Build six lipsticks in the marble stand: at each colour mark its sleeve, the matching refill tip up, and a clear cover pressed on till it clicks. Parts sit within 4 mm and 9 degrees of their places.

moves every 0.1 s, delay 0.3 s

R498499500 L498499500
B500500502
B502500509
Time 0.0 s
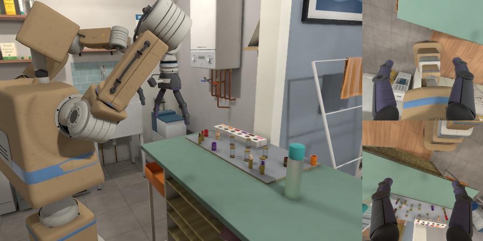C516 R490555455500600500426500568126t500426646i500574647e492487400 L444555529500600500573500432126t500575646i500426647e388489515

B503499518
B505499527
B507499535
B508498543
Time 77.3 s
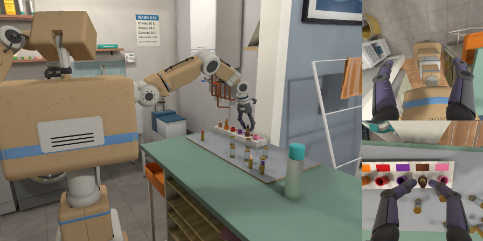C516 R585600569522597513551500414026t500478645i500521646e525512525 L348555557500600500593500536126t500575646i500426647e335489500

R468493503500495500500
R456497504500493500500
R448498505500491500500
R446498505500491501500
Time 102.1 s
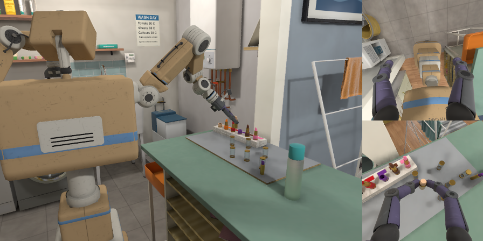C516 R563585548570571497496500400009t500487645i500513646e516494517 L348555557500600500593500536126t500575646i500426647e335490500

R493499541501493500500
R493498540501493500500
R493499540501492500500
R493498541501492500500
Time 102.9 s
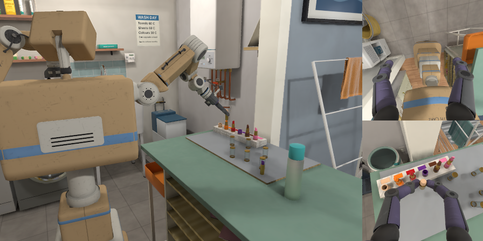C516 R558585585569571512518500402009t500487645i500513646e512502536 L347555557500600500593500536126t500575646i500426647e335490500

R494506538501493500500
R494515533501493500500
R495523524501495500500
R497525515501497500500
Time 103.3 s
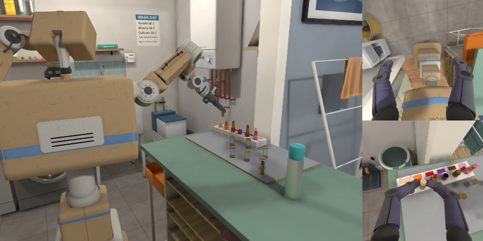C516 R556587604568571519528499404009t500487645i500513646e507507547 L347555557500600500593500536126t500575646i500426647e335489500

R499518506501498500500
R499510500
hold
R499499498
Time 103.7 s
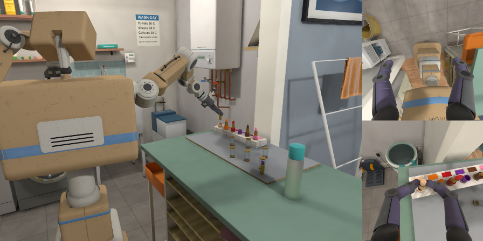C516 R555597614567571523534499406009t500487645i500513646e504514554 L348555557500600500593500536126t500575646i500426647e335489500

hold
hold
hold
hold
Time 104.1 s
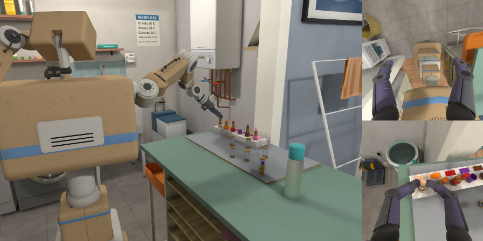C516 R555599614566571524534500406009t500487645i500513646e505515554 L347555557500600500593500536126t500575646i500426647e335489500

R499497497
hold
R499497498
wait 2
R500499498
R501500499
R501502499
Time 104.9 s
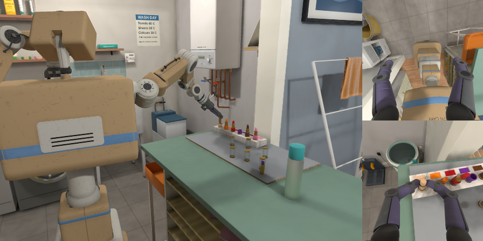C516 R554598614566571524534500406009t500487645i500513646e505514554 L347555557500600500593500536126t500575646i500426647e335489500

R500503498
R499503498
R499503498
R499503498
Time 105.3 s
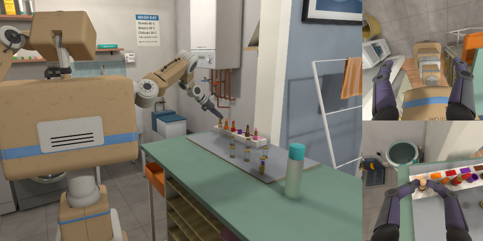C516 R555600614566571524534500406009t500487645i500513646e505516554 L348555557500600500593500536126t500575646i500426647e335489500

R500505498
R500507498
R500508498
R499508498
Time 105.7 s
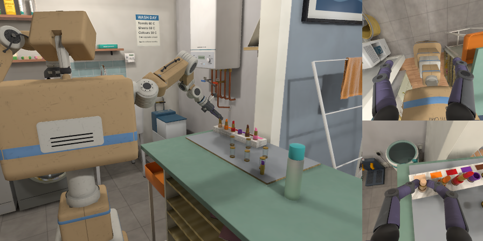C516 R555601614567570524534500406009t500487645i500513645e505517555 L347555557500600500593500536126t500575646i500426647e335489500

R499509498
R500511498
R500511498
R500510498
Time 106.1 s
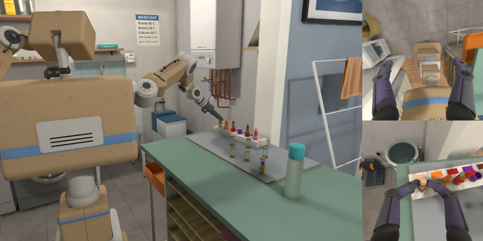C516 R555603614567570525534500406009t500488644i500513645e504518556 L347555557500600500593500536126t500575646i500426647e336490500

hold
hold
hold
R499507497
